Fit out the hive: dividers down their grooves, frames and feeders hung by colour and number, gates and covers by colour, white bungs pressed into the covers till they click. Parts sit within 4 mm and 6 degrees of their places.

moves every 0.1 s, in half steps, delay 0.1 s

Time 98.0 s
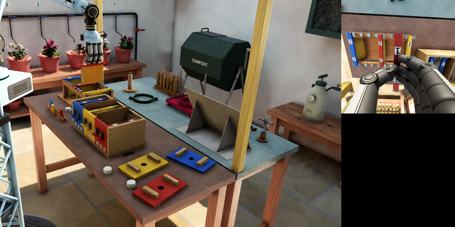C523 R396624728500600500563500422000t500489676i530508678m500508677r470508679e310512663

R552488401
R553498400e522468482
R553500400
R552500398
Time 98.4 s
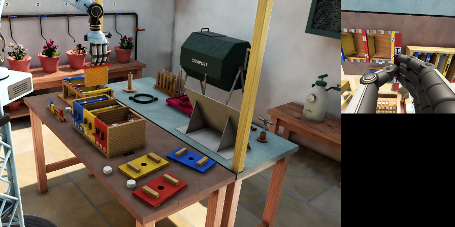C523 R407620705500600501563501422000t500489676i530508678m500508677r470508679e314502658

R552500398
R552498398e532474485
R552498401
R552500401
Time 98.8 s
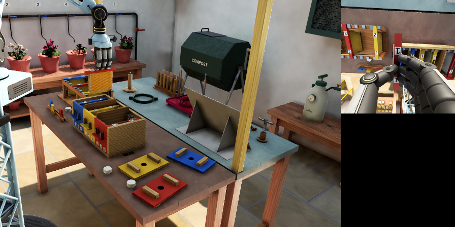C523 R418620684500600501563501422000t500489676i530508678m500508677r470508679e321496653

R553500400
R553498400
R551498400e547484486
R552498398
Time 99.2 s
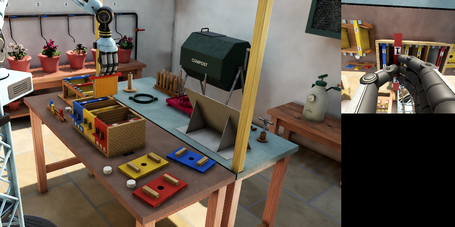C523 R428620663500600501563501422000t500489676i530508678m500508677r470508679e331490649

R552500398
R553498400
R553500400
R552506401e562498485
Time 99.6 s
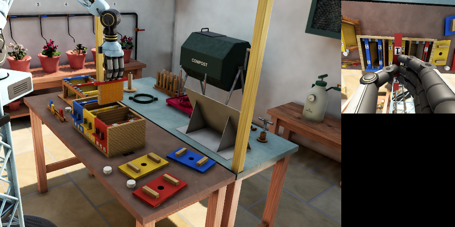C523 R439620642500600501563501422000t500489676i530508678m500508677r470508679e342486645

R548520406
R534552430
R520580462
R507584485
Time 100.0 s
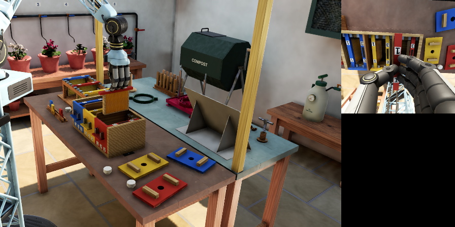C523 R447628625500600501563501422000t500489676i530508678m500508677r470508679e357487642

R501574496500500500500e541538525
R497570498505500504500e546536519
R499576502508500506500
R500574500508500506500
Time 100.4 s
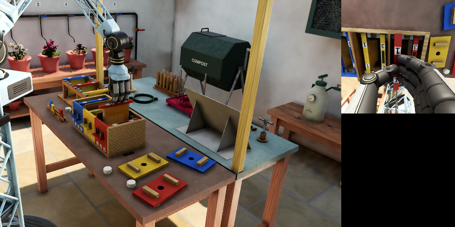C523 R448642624499600502563502422000t500489676i530508678m500508677r470508679e368495647

R498562499506500505500
R497534500
hold
R500498500
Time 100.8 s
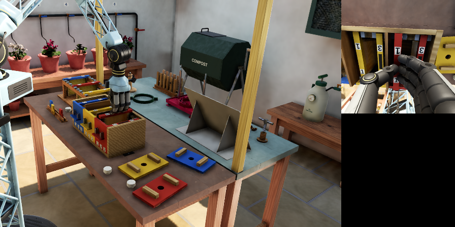C523 R448655624495600506563508422000t500489676i530508678m500508677r470508679e378501647

hold
R500500500502500501500
R500504500505500504500
R501508498506500505500
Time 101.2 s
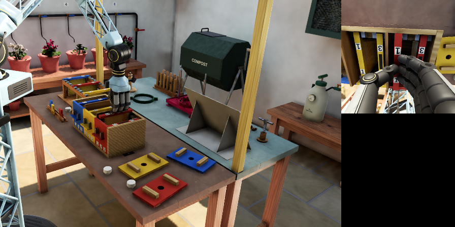C523 R448655624495600506563508422000t500489676i530508678m500508677r470508679e378501647

R501510498506500505500
R501510498505500504500
R500510500503500502500
R500512500503500502500
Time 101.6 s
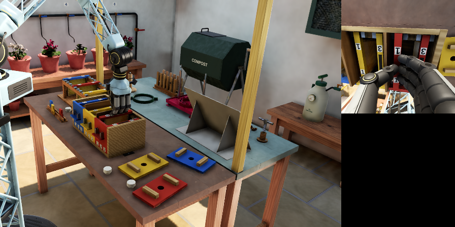C523 R448657624492599510562513423000t500489676i530508678m500508677r470508679e383502645

R500512500503500502500
R500512500
R498510499
R498512499
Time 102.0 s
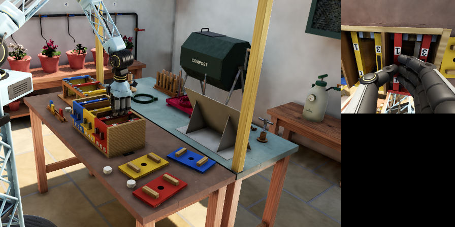C523 R448660624491599512562515423000t500489676i530508678m500508677r470508678e386503645

R498510499
R500506500
hold
hold
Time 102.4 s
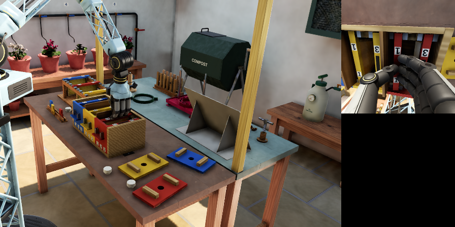C523 R448661624491599512562515423000t500489676i530508678m500508677r470508679e387504645

Rt500533480i500482491m500484493r500482491
Rt500522487i500490494m500491495r500490494
Rt500503496i500502498m500502499r500502498
Rt500493500i500509500m500508501r500509500
Rt500491500i500509500r500509500
Rt500489502m500506501
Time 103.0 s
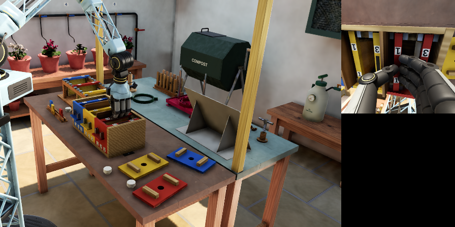C523 R448662624490599512562515423001t500488674i530512678m500513677r470513678e387505645

Rt500489502i500503500r500503500
Rt500489502
R496496505
R496480505t500490502e481490505
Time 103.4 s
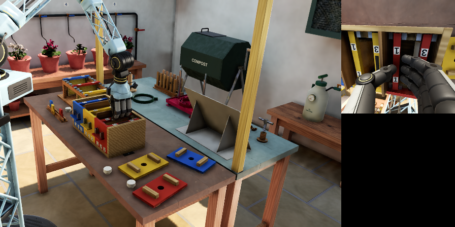C523 R448661623490599512562516423010t500484674i530517678m500517678r470517678e387504644

R493462509498496499500t500491503
R486442525498488499500t500491503
R473440545498476499500
R457462571498460499500t500495502
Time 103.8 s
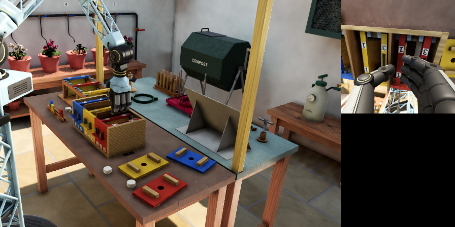C523 R447654626490599512565515425015t500479676i530517678m500517678r470517678e382500644

R447486590497446498500t500504499
R442498600497440498500t500506499e432496525
R441498601500440497500t500506499e433500524
R438500602500440497500t500504499
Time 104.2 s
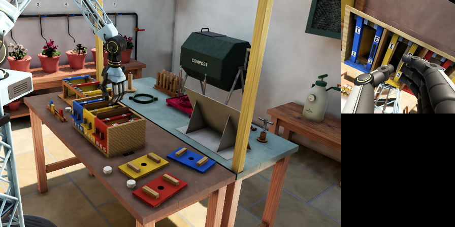C523 R437649642489599506586513451017t500477677i530517678m500517678r470517678e368495647

R438500602500440497500
R438500602500440497500
R438500602501440498500
R439500600501442498500
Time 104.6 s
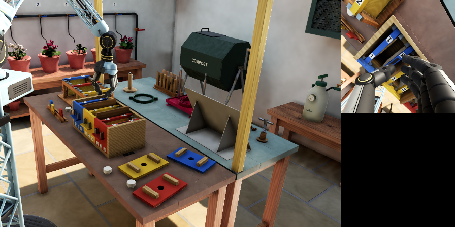C523 R425649664490599501599510493014t500480676i530517678m500517678r470517678e355495651

R439500600501442498500e450510519
R438500602500440497500e450514519
R438500602502440497500e455514515
R438500602502440497500e462514513
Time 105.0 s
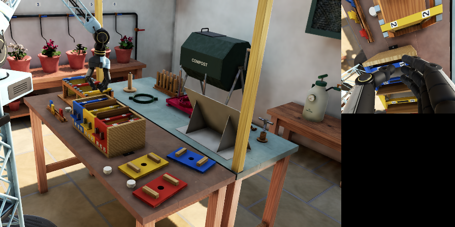C523 R411649687492600496591508540013t500480676i530517678m500517678r470517678e345497655

R439500600501440498500e466514514
R438500602501440498500e470518515
R439500600504442498500e472518516
R438500599504442498500e475520516
